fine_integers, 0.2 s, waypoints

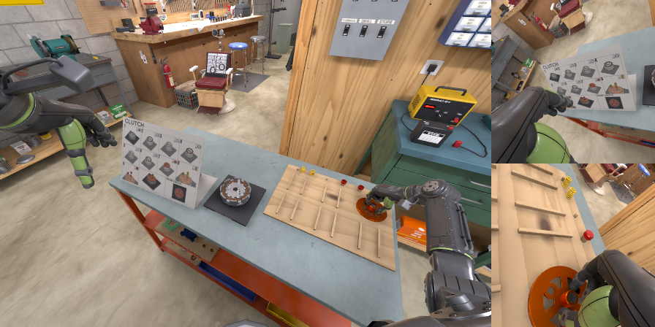R 404 -611 36, -1 0 -100, 99 16 -2, 13, tips 15 28 125, 15 68 125, 6 43 74, -10 40 66, -21 39 60. L 424 192 427, 0 0 -100, -100 0 0, 96, tips 15 12 123, 21 -106 124, 4 -106 125, -13 -107 122, -28 -104 102. Base. Camera 104 -20 656, 72 -16 -67, -22 -97 0
40400,-61060,3605,-20308,-23848,188,1278,1549,2802,12476,1547,6822,12537,610,4337,7442,-992,4001,6618,-2148,3896,5989,42394,19167,42672,22178,-22174,-8,9600,1502,1197,12309,2112,-10565,12424,402,-10618,12530,-1256,-10691,12154,-2816,-10436,10223,0,0,0

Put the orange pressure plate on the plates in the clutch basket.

40400,-61067,3612,-20311,-23846,192,675,1542,3281,12477,1539,6335,12538,600,4315,7462,-997,4025,6673,-2106,3918,6038,42385,19162,42679,22173,-22172,10,9600,1500,1194,12310,2112,-10562,12425,402,-10616,12531,-1257,-10692,12153,-2817,-10435,10224,-1,-9,1
